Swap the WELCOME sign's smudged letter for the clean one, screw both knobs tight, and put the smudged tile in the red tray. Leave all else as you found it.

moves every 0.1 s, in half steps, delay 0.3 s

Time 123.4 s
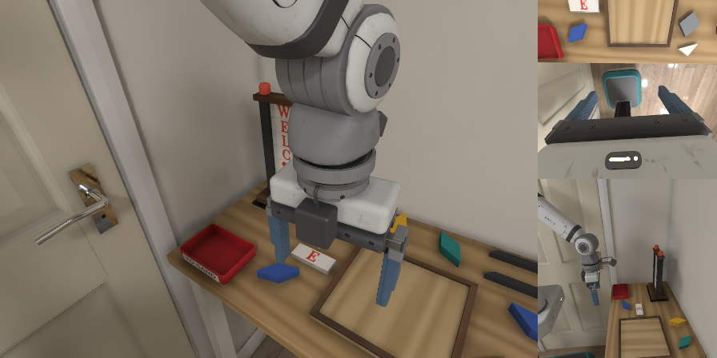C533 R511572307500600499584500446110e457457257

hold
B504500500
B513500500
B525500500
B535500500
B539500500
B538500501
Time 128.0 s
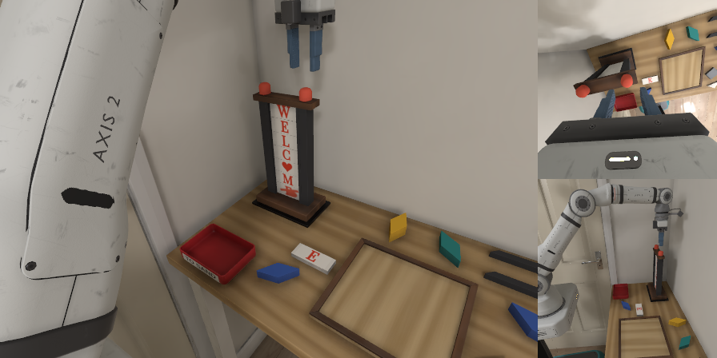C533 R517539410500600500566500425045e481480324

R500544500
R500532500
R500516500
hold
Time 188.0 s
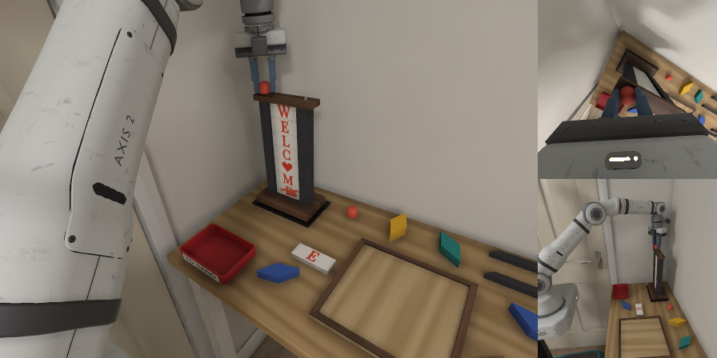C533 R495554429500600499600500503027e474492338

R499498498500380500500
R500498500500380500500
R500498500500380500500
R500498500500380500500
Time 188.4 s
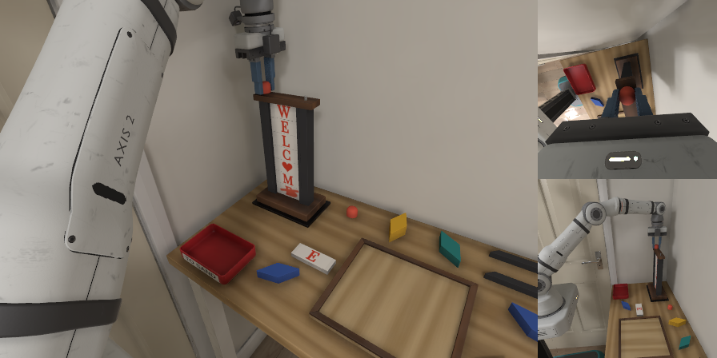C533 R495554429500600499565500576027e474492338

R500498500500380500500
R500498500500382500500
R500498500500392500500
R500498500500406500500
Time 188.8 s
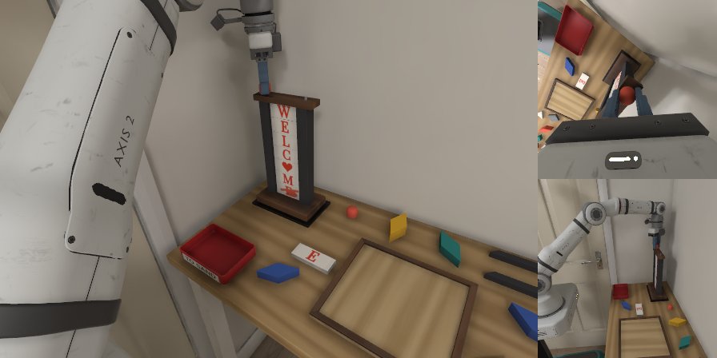C533 R495554429500600499486501599027e474492338

R500498500500428500500
R500498500500450500510
R500498500500474500508
hold
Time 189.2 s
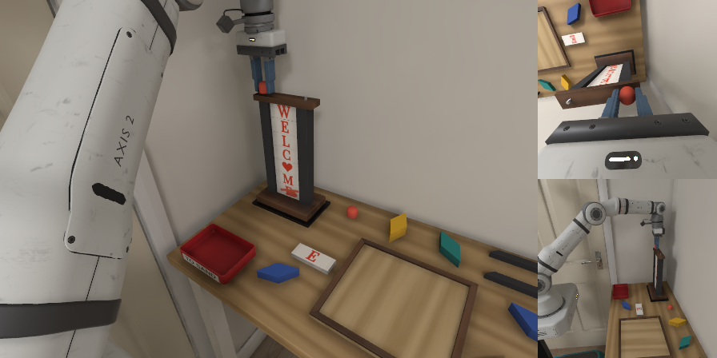C533 R495554429500600499422501563027e474492338

hold
hold
hold
hold
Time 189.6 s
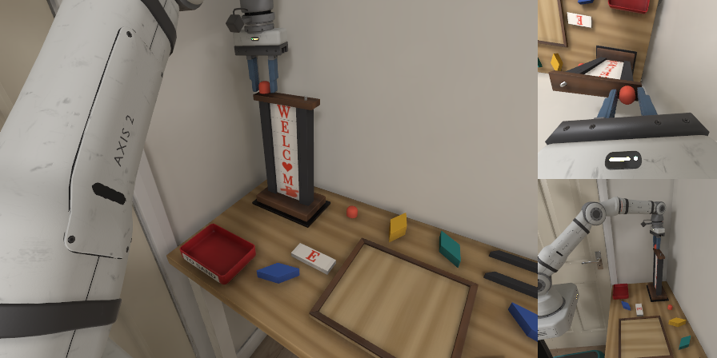C533 R495554429500600500410501543036e474492338

hold
R500500500500546500500
R500500500500594500500
R500500500500618500500
R500500500500620500500
R500500500500620500500
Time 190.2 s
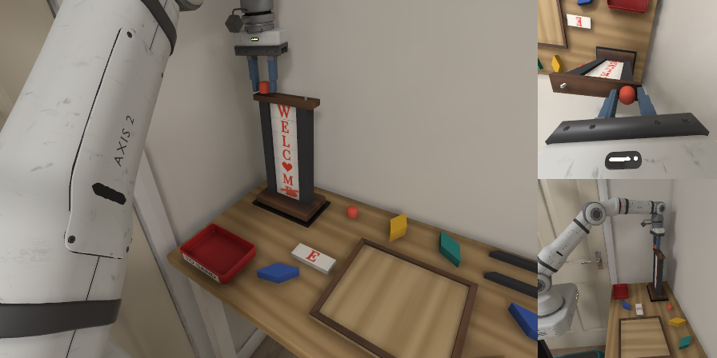C533 R495554429500600499415501552035e474492338

R500500500500620500500
R500498500500620500500
R500498500500622500500
R500498500500622500500
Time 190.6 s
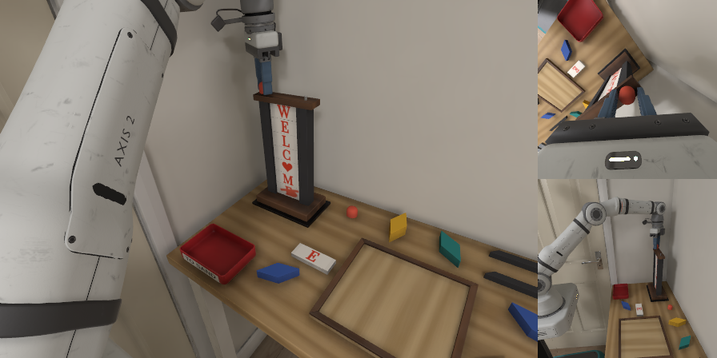C533 R495554429500600499481501598035e474492338

R499500498500620500500
R499500498500620500500
R500500500500620500500
R500500500500620500500
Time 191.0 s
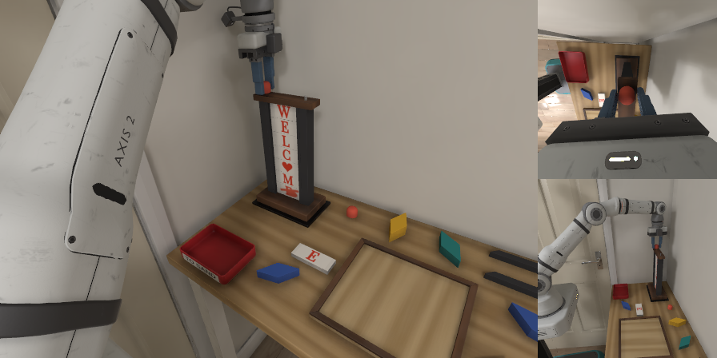C533 R495554429500600500561500579035e474492338

R500500500500620500500
R499498498500620500500
R500498500500620500500
R500500500500620500500
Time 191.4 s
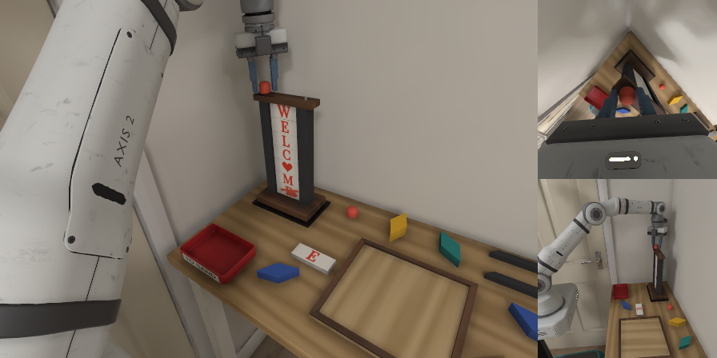C533 R495554429501600500600499507035e474492338

R500500500500620500500
R499500498501620502500
R499498498501614502465
R500498500500574500500
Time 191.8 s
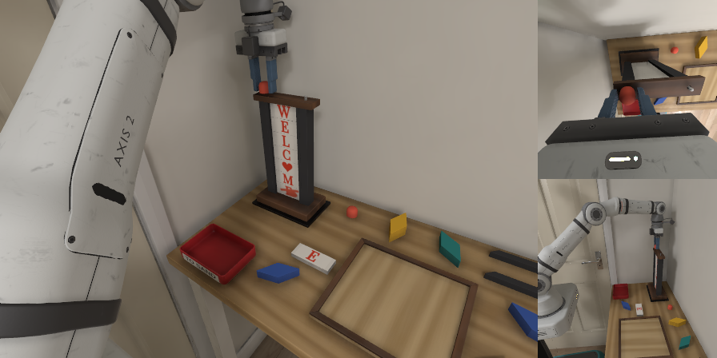C533 R495554429501600499572499430035e474492338

R500500500500530500500
hold
R500500500500500500500
hold
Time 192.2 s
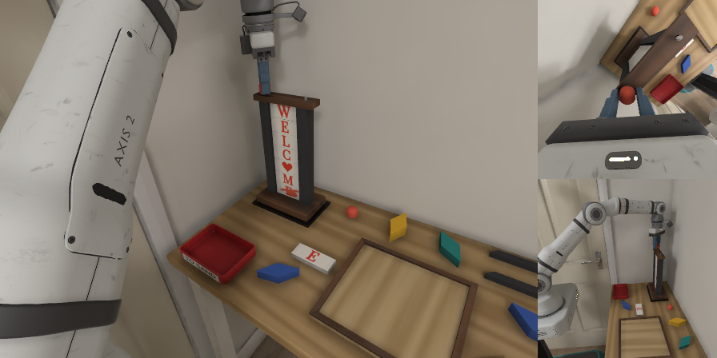C533 R495554429500600500507499400028e474492338

hold
R500500500500454500500
R500500500500406500500
R500500500500382500500
R500500500500382500500
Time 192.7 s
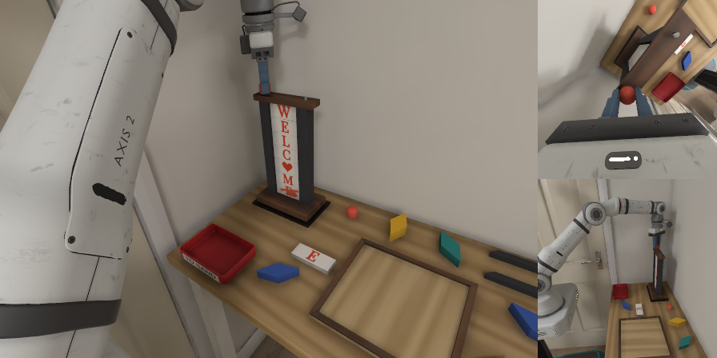C533 R495554429500600500505500400027e474492338

R500500500500382500500
R500500500500380500500
R500500500500380500500
R500500500500380500500
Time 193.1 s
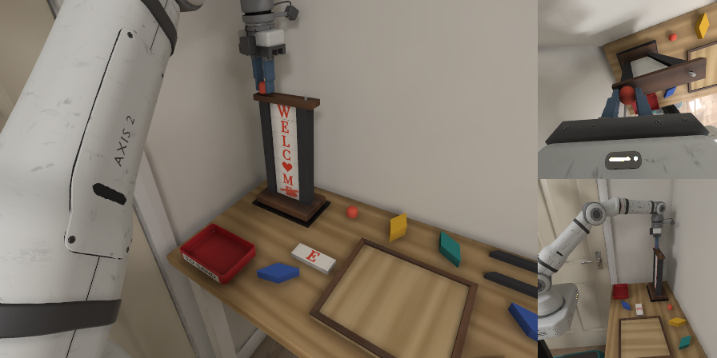C533 R495553429500600499562499421027e474492338

R500500500500380500500
R500500500500380500500
R500500500500380500500
R500500500500382500500
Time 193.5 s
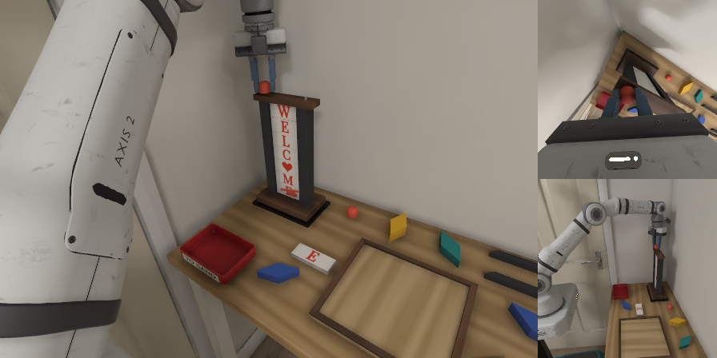C533 R495553429500600499600500503027e474492338

R500500500500382500500
R500500500500380500500
R500500500500380500500
R500500500500380500500
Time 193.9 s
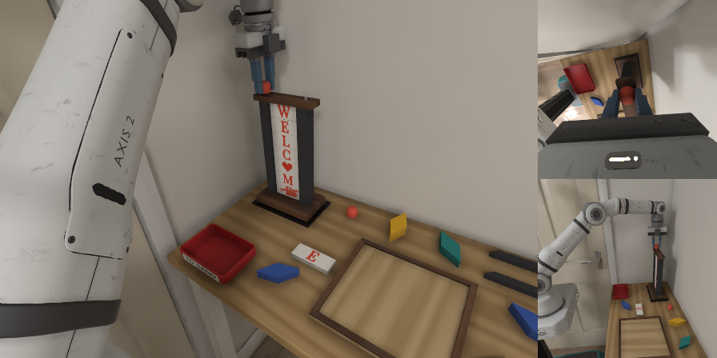C533 R495553429501600499572500569027e474492338

R500500500500380500500
R500500500500382500500
R500500500500392500500
R501500502500406500500
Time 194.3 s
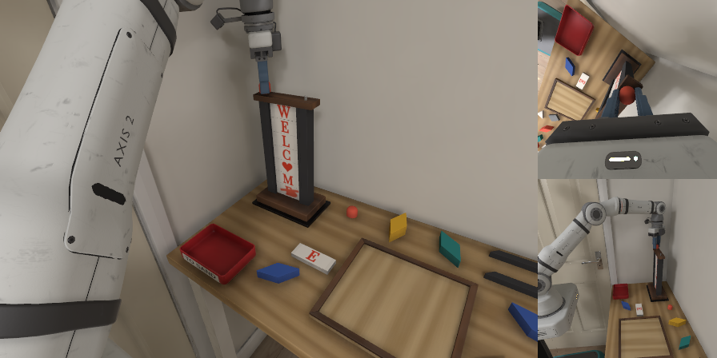C533 R495553429501600499497501600027e474492338

R501500502500428500500
R501500502500450500510
R501500502500474500508
hold
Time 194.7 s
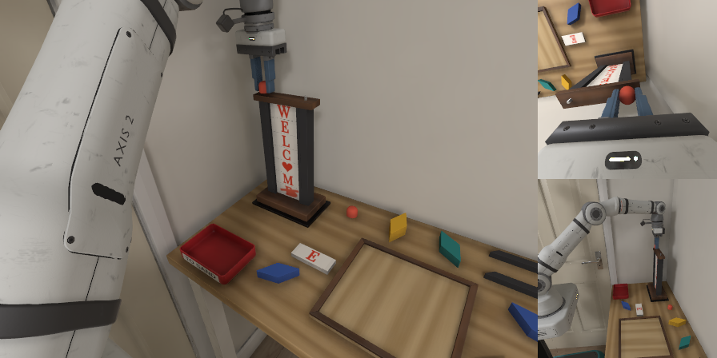C533 R495553429501600500427501568027e474492338

hold
R499500498
hold
hold
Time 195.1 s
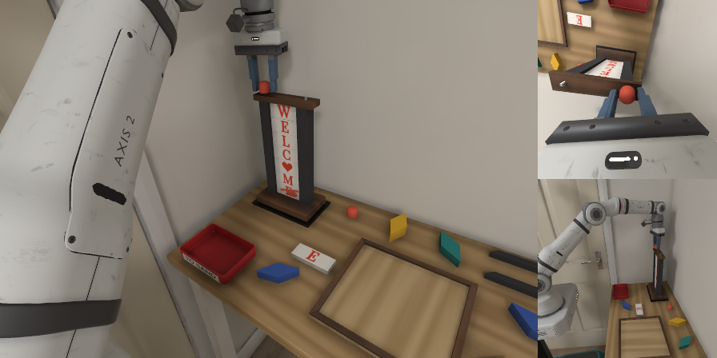C533 R495553429500600500410501543035e474492338

hold
R499498498500546500500
R499498498500594500500
R499500498500618500500
R500500500500620500500
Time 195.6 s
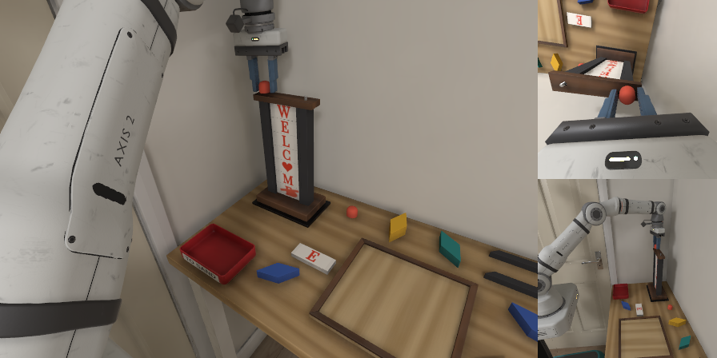C533 R495554429500600500410501543035e474492338

R500500500500620500500
R500498500500620500500
R499500498500620500500
R500500500500620500500
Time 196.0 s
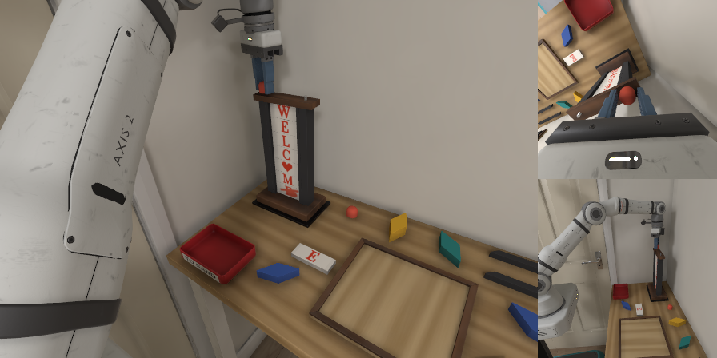C533 R495554429500600500461501592035e474491338

R500500500500620500500
R500498500500622500500
R499498498500622500500
R499500498500620500500
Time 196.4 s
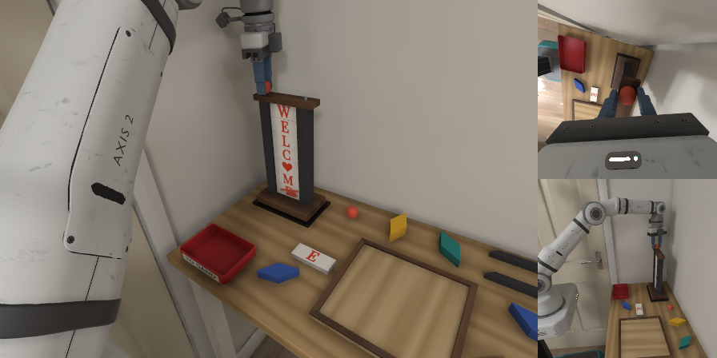C533 R495554429501600500543500590035e474491338

R500500500500620500500
R500500500500620500500
R500500500500620500500
R499500498501620502500
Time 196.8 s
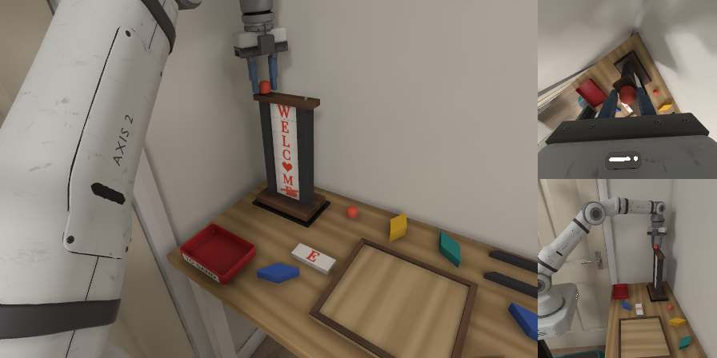C533 R495553428501600500596499528035e474491338

R500498500501620502500
R500498500500620500500
R500500500500620500500
R500500500500614500465
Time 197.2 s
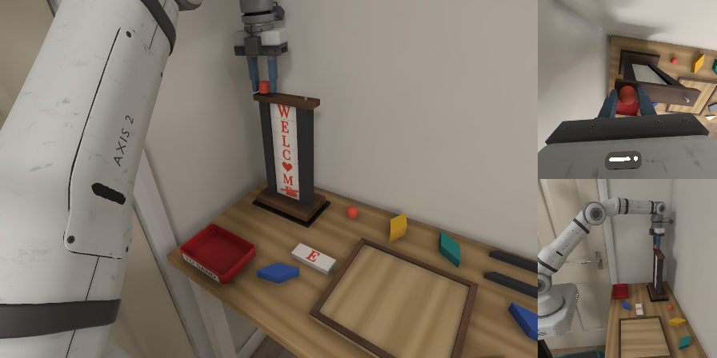C533 R495554429501600500585499447035e474491338

R500498500500574500500
R500500500500530500500
hold
hold
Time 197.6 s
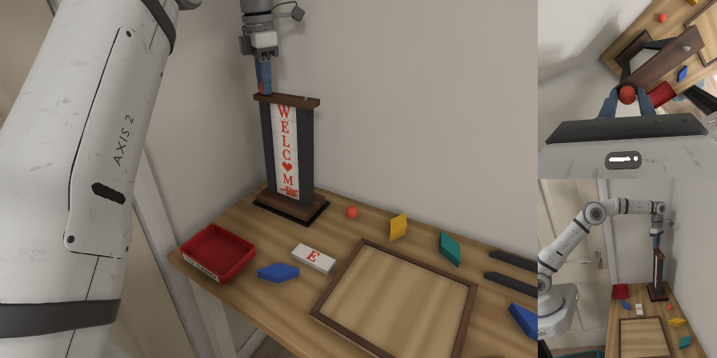C533 R495554429500600500518500402035e474491338

hold
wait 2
R499500498500454500500
R499500498500408500500
R499500498500382500500
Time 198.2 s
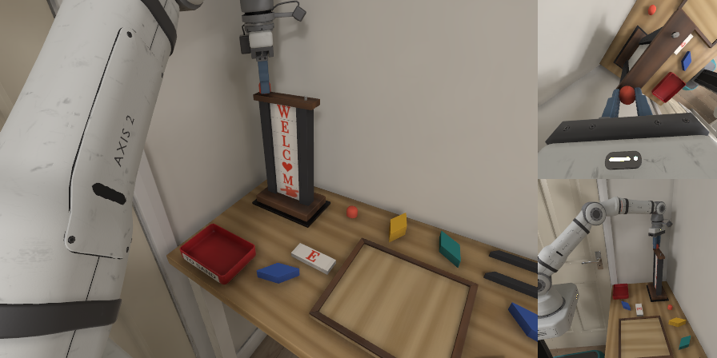C533 R495553429501600500505500400026e474492338

R499500498500380500500
R499500498500380500500
R499500498500380500500
R499500498500380500500
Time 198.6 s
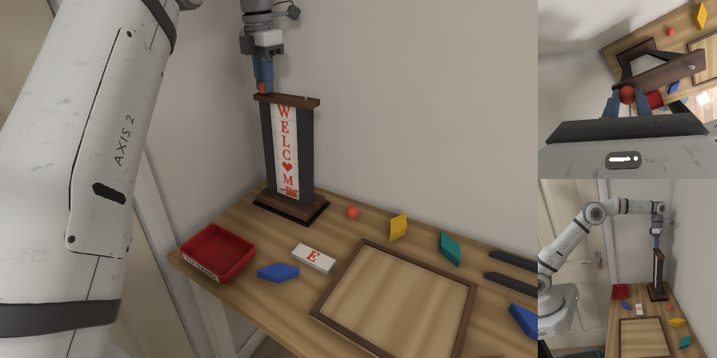C533 R495553429501600500561499421026e474491338

R499500498500380500500
R499500498500380500500
R499500498500382500500
R499500498500382500500
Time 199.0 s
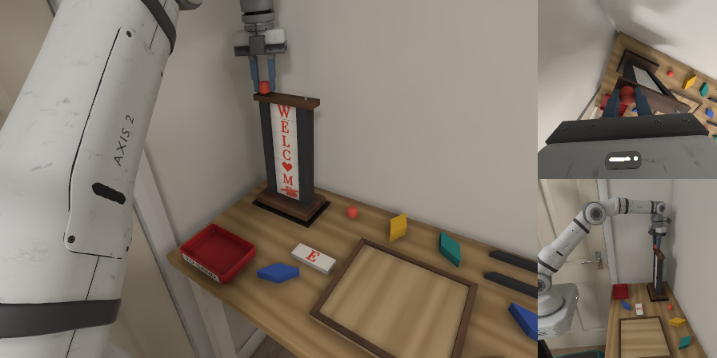C533 R495553429501600500600499493026e474491338

R499500498500380500500
R499500498498380501500
R499500498498380501500
R499500498500380500500
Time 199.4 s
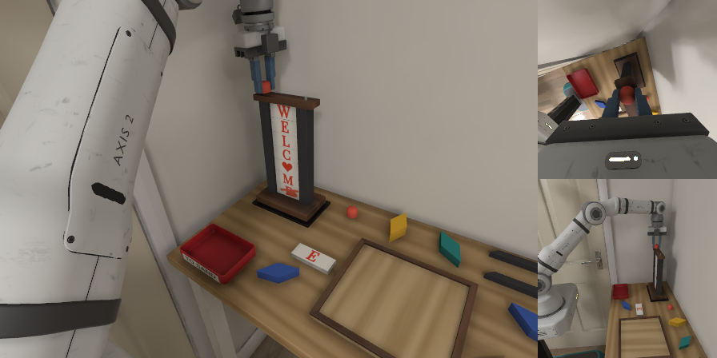C533 R495553429501600500572500569026e474491338

R499500498500380500500
R499500498500380500500
R499500498500384500500
R500500500500392500500
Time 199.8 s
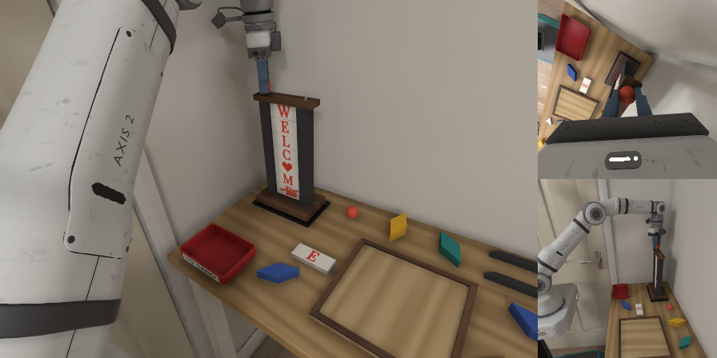C533 R495553429500600500497500600026e474491338

R500500500500406500500
R500500500500428500500
R500500500500450500510
R500500500500474500509
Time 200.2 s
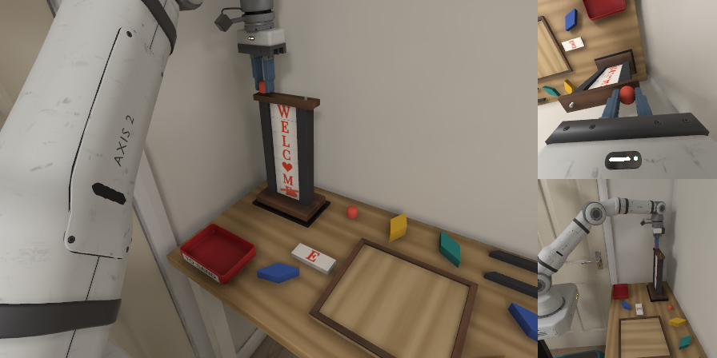C533 R495553429500600499427501568026e474491338

hold
hold
R499500498500500500500
hold
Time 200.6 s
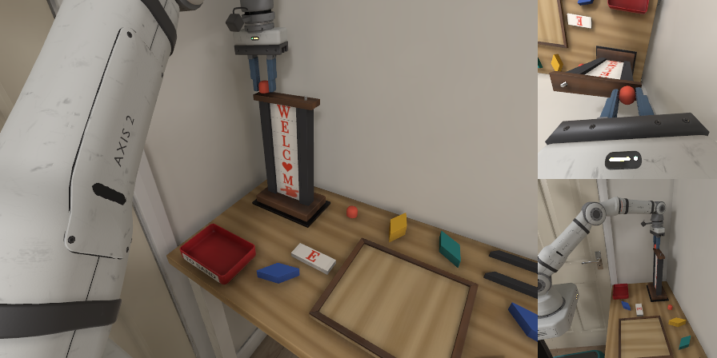C533 R495553429500600499410501543034e474492338

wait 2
R500498500500544500500
R500498500500590500500
R500500500500612500500
R500500500500614500500
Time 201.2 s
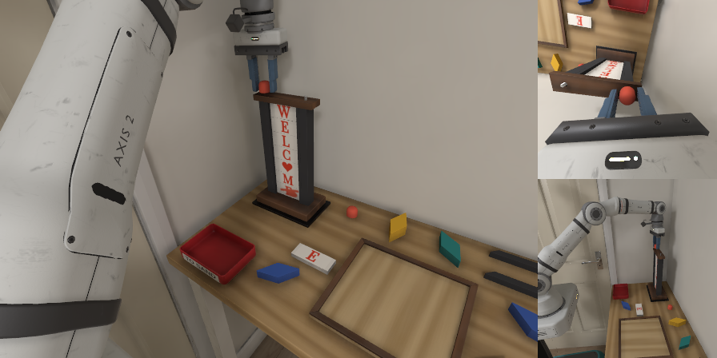C533 R495553428500600499411501545035e474491338

R500500500500614500500
R500500500500614500500
R499500498500614500500
R499498498498608501465
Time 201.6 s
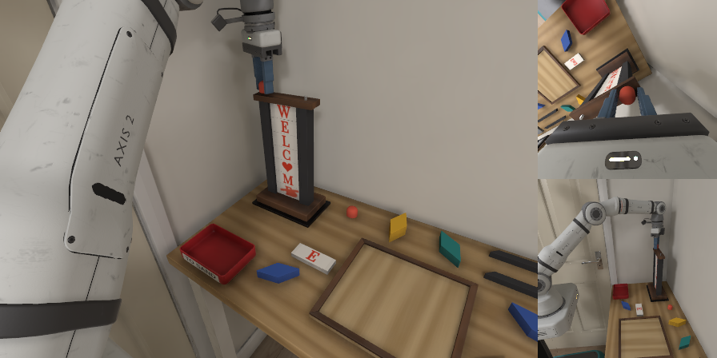C533 R495553429500600500458500591035e474491338

R500498500498570501500
R500500500500528500500
hold
R499500498500500500500
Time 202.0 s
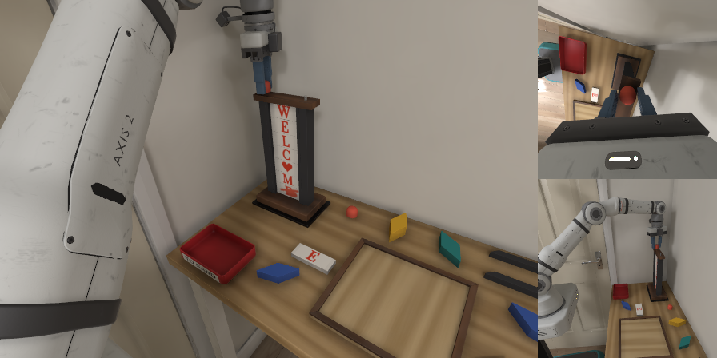C533 R495553428500600500535500594035e474491338

hold
hold
hold
R499500498500458500500
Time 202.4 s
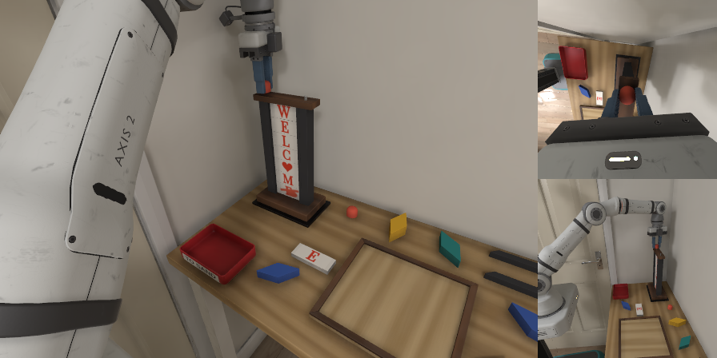C533 R495553429500600499546501589027e474492338

R499500498500414500500
R499500498500392500500
R499500498500390500500
R499500498500390500500
R500500500500390500500
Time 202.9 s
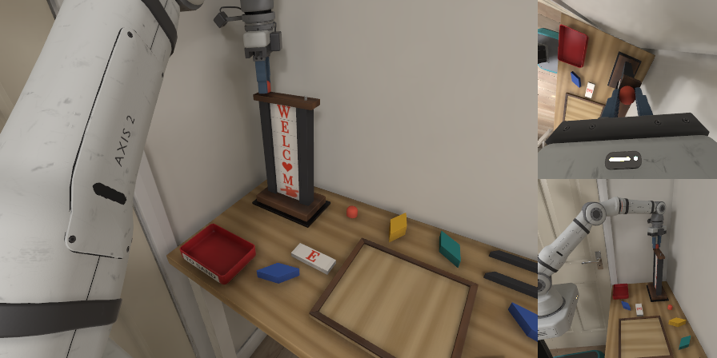C533 R495553429500600499511501599027e474492338

R500500500500398500500
R500500500500408500500
R500500500500430500500
R500500500500450500500
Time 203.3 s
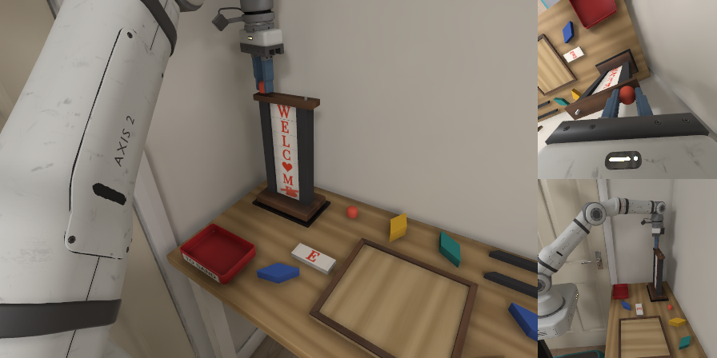C533 R495553429500600499447501585027e474492338

R500500500500474500500
hold
hold
R500498500
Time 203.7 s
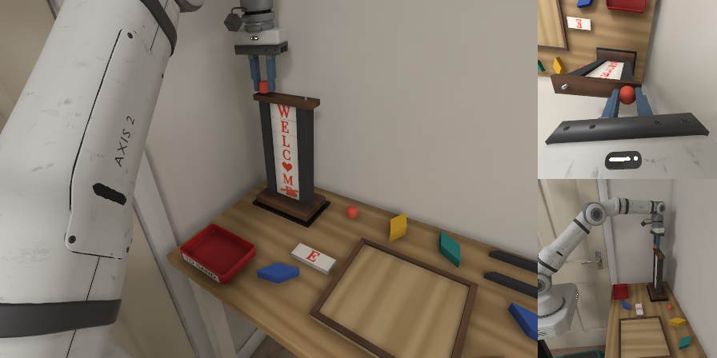C533 R495553429501600499411501545027e474492338

R500494500
hold
hold
hold
R500486500
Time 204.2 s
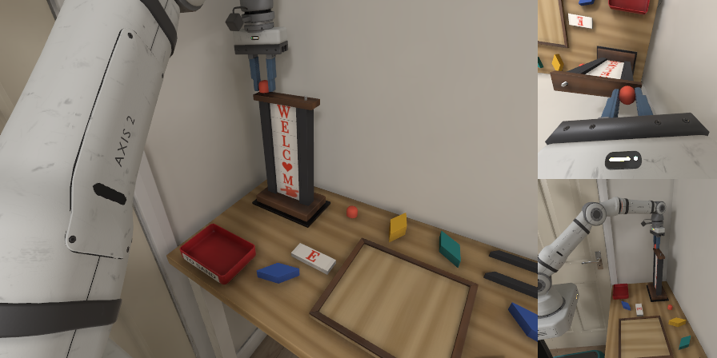C533 R495553429501600499410501544027e474492338

R500474496
R505472481500502500500
R512480461500506500500
R521496431500512500500
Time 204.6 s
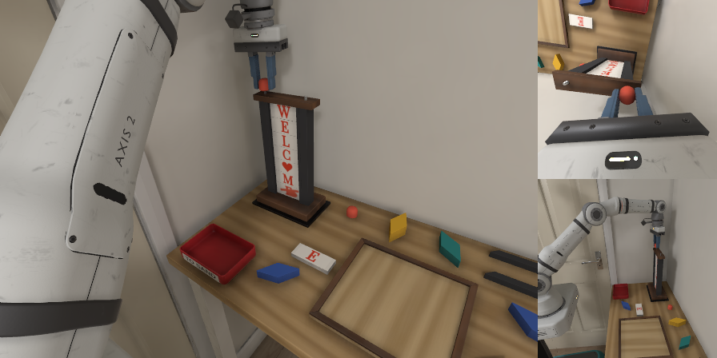C533 R495551429501600499410501544027e474492339

R530510405500518500500
R538526393500524500500
R544534396500526500500
R549546402500528500500
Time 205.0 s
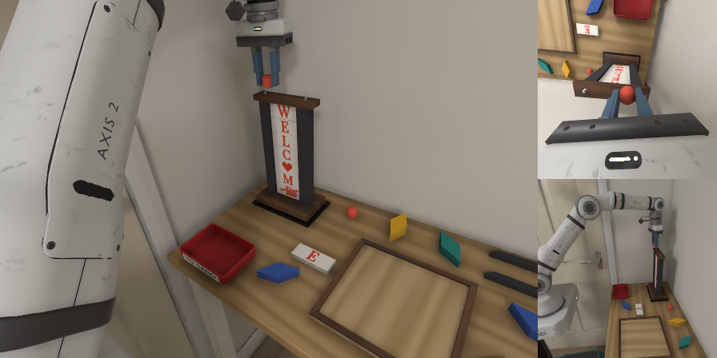C533 R498549419501600499413501549027e474485332

R553554409500532500500
R560564419500536500500
R565572432497538499500
R569582448497540499500
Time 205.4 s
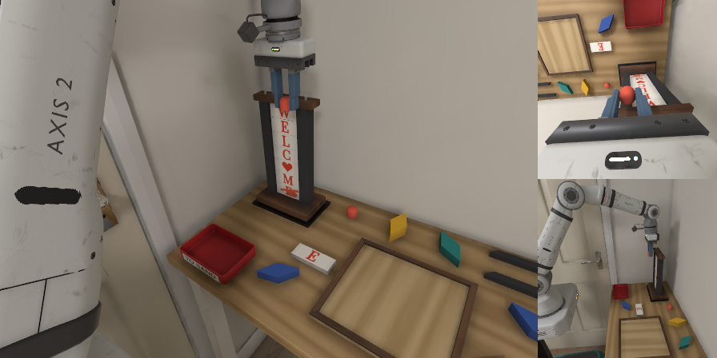C533 R507556398500600500423500564027e475473316

R571588462500540500500
R573590479500540500500
R572592490499542498500
R571596503499542498500
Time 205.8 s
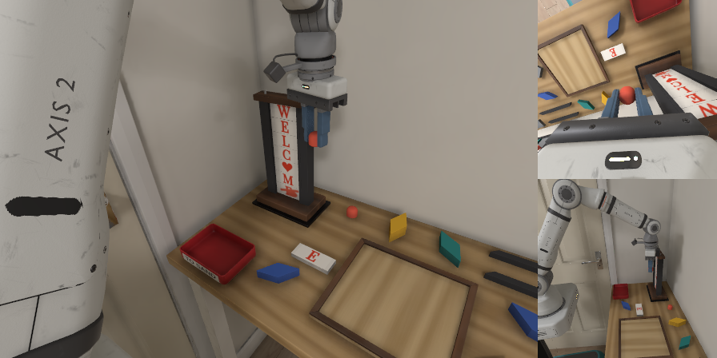C533 R521572385500600499444501583027e481471312

R570596512502540499500
R571596521502538499500
R566596525501538497500
R563598526499536498500
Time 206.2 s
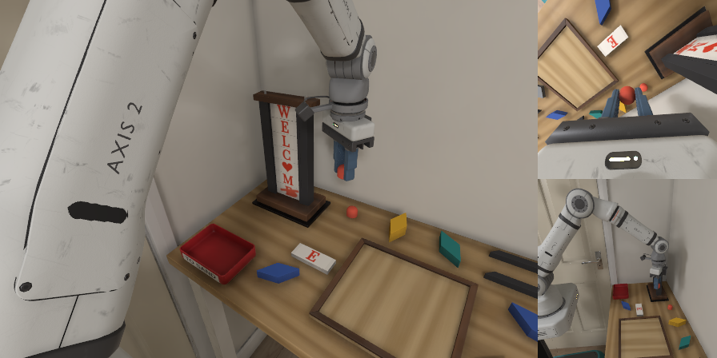C533 R533588384500600499466501594027e491480318

R555600523500532500500
R542600517502524499500
R524594512502514499500
R509574505
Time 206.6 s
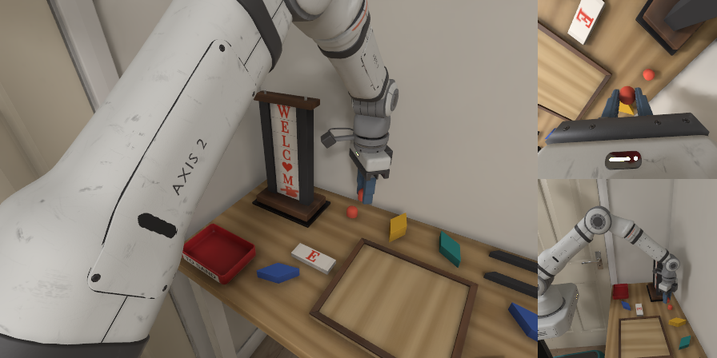C533 R547608389500600499493501600027e503495328

R503554501
R500534500
R500522500
R500510500
